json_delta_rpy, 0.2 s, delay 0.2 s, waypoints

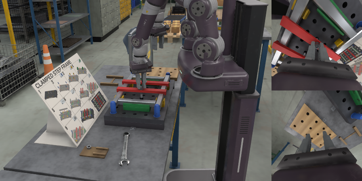R 233 -384 180, 0 0 -100, 75 67 0, 42. L 335 28 104, 0 0 -100, 96 28 0, 16. Base. Camera 316 1304 643, 3 -91 -40, -100 -2 -3

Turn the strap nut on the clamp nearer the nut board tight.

{"right": {"position": {"x": 0.1, "y": 0.2, "z": 0.0}}, "left": {"position": {"x": 0.2, "y": -0.1, "z": 0.6}, "rotation": {"roll": 0.3, "pitch": -0.2, "yaw": -50.1}, "grip": 0.09}, "base": {"forward": 0.3, "left": 0.2, "turn_left": 0.0}}
